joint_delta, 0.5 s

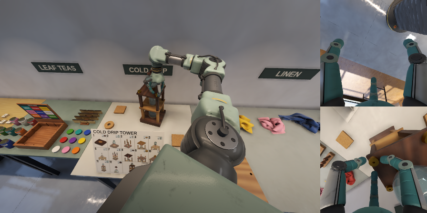R joints 98 81 -95 91 129 -115 90, 407 -554 351, 0 0 -100, 74 -67 0, 39, tips 0 -28 146, 25 11 146, -22 15 146. L joints 110 26 68 127 34 108 80, 96 539 450, 0 0 -100, 0 -100 0, 142, tips 0 82 147, 71 -41 147, -71 -41 147. Torso joints 496. Base. Head -57 43. Camera 70 -70 777, 40 -61 -69, -84 -55 0

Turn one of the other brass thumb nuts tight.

R544484476592530481480501t500500501i500502500m498499501 L501499499499498501502500 T499 B500500500
